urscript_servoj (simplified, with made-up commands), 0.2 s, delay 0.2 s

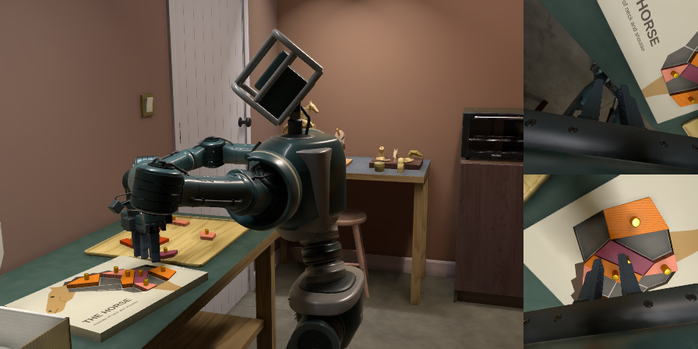R joints 92 2 -99 75 94 -82 5, 466 59 82, 0 0 -100, -93 37 0, 22. L joints 132 72 -124 137 -76 86 98, 302 265 162, -1 -1 -100, 61 -79 0, 22. Torso joints 424. Base. Camera -378 1424 616, 32 -93 -20, -94 -33 -2
right: servoj([1.6080, 0.0308, -1.7261, 1.3155, 1.6426, -1.4344, 0.0905])
right: rq_move(205)
left: servoj([2.2968, 1.2565, -2.1568, 2.3890, -1.3332, 1.4927, 1.7136])
left: rq_move(203)
set_torso([0.424])
set_base([0.000, 0.000, 0.0000])

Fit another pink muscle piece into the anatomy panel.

right: servoj([1.6219, 0.2600, -1.7301, 1.3906, 1.6425, -1.4388, -0.0727])
set_base([0.000, 0.000, -0.0001])
